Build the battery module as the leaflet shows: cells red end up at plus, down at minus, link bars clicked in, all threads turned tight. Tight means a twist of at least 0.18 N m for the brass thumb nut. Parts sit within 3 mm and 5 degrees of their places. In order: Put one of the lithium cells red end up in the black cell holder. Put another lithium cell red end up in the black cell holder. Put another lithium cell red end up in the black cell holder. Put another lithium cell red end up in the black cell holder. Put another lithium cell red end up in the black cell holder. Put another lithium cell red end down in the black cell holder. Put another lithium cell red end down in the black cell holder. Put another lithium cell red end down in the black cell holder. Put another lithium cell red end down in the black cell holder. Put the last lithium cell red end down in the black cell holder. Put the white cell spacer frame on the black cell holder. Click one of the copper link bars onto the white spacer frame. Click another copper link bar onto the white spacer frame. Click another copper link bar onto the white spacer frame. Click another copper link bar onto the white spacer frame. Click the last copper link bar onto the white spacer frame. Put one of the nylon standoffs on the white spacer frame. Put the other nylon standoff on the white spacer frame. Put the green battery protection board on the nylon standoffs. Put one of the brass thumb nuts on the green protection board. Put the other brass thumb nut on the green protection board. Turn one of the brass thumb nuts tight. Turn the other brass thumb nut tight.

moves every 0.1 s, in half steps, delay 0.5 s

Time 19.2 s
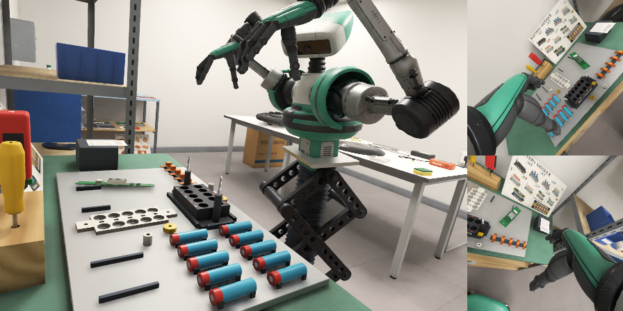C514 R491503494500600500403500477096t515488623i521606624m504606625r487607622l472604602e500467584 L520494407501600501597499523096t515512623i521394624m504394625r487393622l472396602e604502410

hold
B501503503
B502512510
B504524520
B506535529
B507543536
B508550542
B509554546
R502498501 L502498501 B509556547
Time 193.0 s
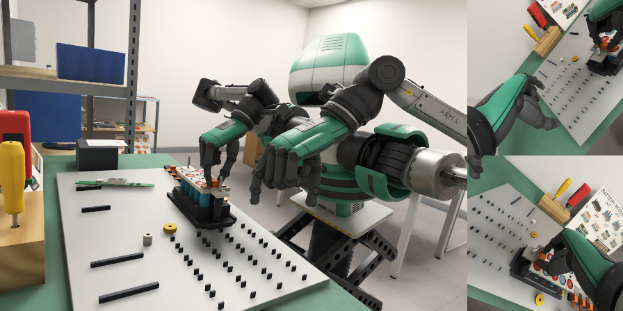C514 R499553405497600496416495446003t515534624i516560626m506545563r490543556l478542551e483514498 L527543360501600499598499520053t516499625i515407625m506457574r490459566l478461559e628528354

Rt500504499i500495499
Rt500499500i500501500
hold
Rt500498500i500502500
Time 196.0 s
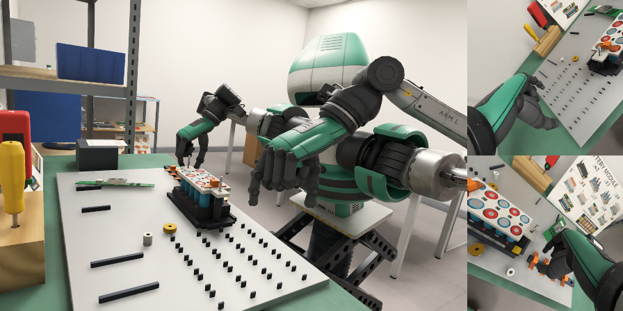C514 R480562450500600501415501447013t515527625i515567625m507543574r490540566l478540559e483527546 L526543360501600499598499520053t516499625i515407625m506457574r490459566l478461559e628527354

R498514500498500500500
R498518500
R500518500e501500506
R500516500
R500510500
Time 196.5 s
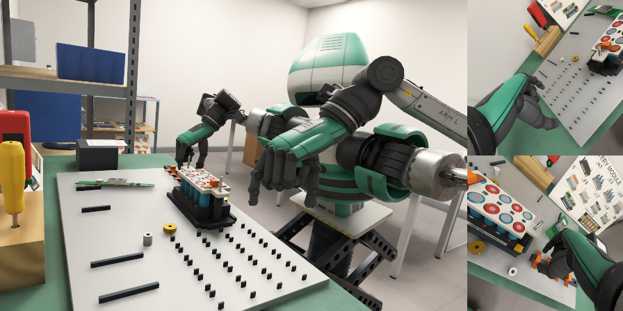C514 R480564450500600501415501447013t515527625i515567625m507543574r490540566l478540559e483527546 L526543360501600499598499520053t516499625i515407625m506457574r490459566l478461559e628527354

hold
hold
hold
Rt500505500i500496500
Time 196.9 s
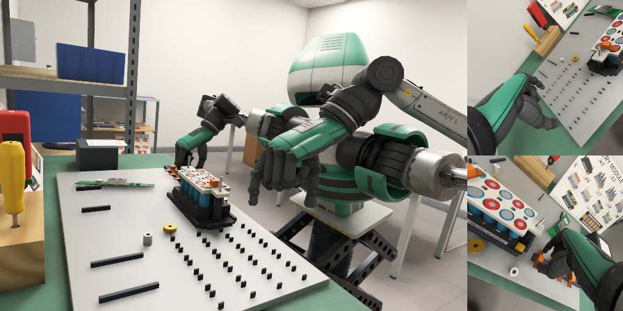C514 R480568450500600500415500447013t515527625i515567625m507543574r490540566l478540559e483528547 L526543360501600499598499520053t516499625i515407625m506457574r490459566l478461559e628527354

hold
Rt500505500i500496500
Rt500505500i500496500
Rt500505500i500496500
Rt500505500i500495500
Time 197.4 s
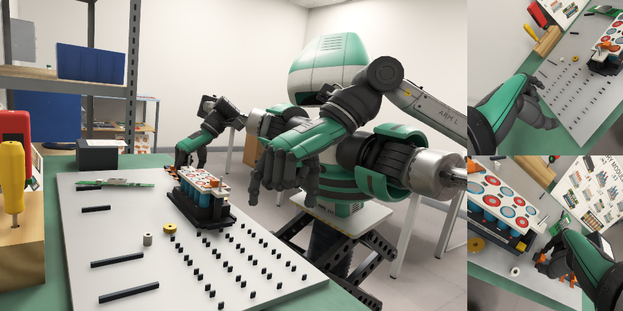C514 R480569450500600501415500447012t515528625i515567625m507543574r490540566l478540559e483528547 L526543360501600499598499520053t516499625i515407625m506457574r490459566l478461559e628527354

Rt500502499i500497499
Rt501506498i501493498m500500498r500500498l501500499
Rt501511496i502490496m500500497r500500497l501500497
Ri502490496
